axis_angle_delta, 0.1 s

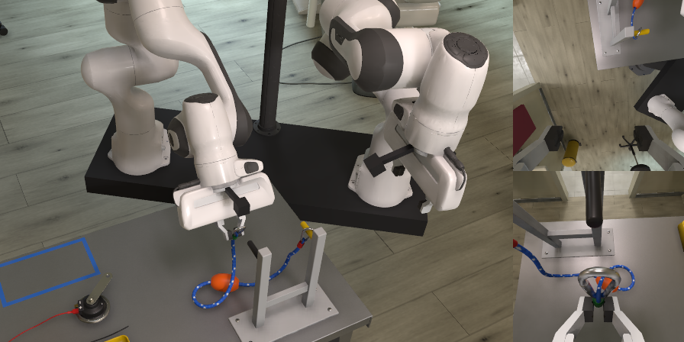R 585 -4 159, 49 33 -81, 54 -84 -1, 11. L 627 311 384, 2 -7 -100, -89 -45 1, 80. Camera 1497 106 1170, -74 -6 -67, -13 99 6

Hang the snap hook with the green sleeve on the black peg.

right position: 0.7 0.5 0.1; rotation: -0.09 -0.44 0.89 1.0; gripper: 0.0
left position: 0.0 0.0 0.0; rotation: -0.35 0.93 -0.06 0.1
